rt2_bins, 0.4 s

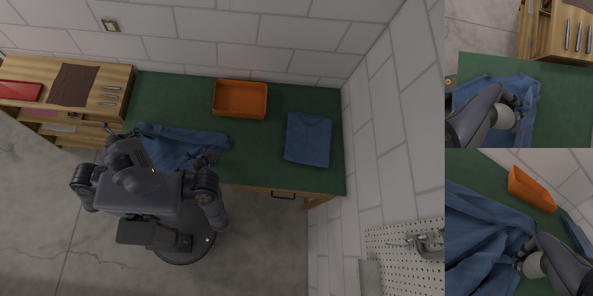R 360 -198 824, 0 0 -100, 88 -47 0, 0, tips 15 39 124, 21 49 125, 3 47 126, -12 47 122, -27 49 110. L 451 223 962, 71 -54 -45, 12 -54 83, 0, tips 17 -46 122, 23 -56 127, 4 -46 125, -13 -47 121, -27 -49 110. Base. Camera -160 -303 2361, 36 2 -93, 6 -100 0

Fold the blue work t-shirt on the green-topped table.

0 124 125 144 128 128 128 255 128 128 128 128 128 128 128 128 128 128 128 128 128 128 128 128 128 128 128 128 128 255 128 128 128 128 128 128 128 128 128 128 128 128 128 128 128 128 128 128
